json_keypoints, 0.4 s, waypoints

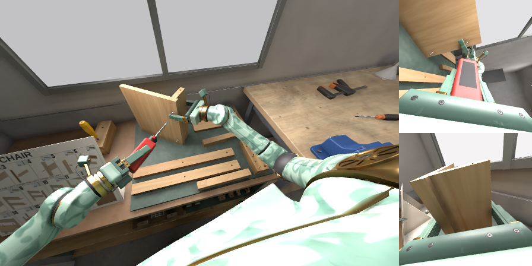R 589 -158 227, 75 64 -18, 65 -76 0, 95. L 410 21 252, 44 -89 -13, -37 -31 87, 42. Base. Head -27 50. Camera 126 -34 625, 57 -29 -77, -45 -89 0
{"right": {"points": [499.2, -234.1, 248.2, 552.2, -113.9, 226.9, 626.4, -201.6, 226.5]}, "left": {"points": [358.1, 128.1, 267.4, 398.9, 11.7, 278.5, 422.1, 31.0, 224.6]}, "base": [0.0, 0.0, 0.000], "head": [-0.468, 0.879]}

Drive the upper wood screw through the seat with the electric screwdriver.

{"right": {"points": [499.3, -234.0, 248.3, 564.3, -127.7, 227.3, 615.1, -188.4, 226.6]}, "left": {"points": [366.5, 124.1, 266.8, 409.2, 9.2, 273.8, 428.6, 25.4, 228.5]}, "base": [0.0, 0.1, 0.000]}
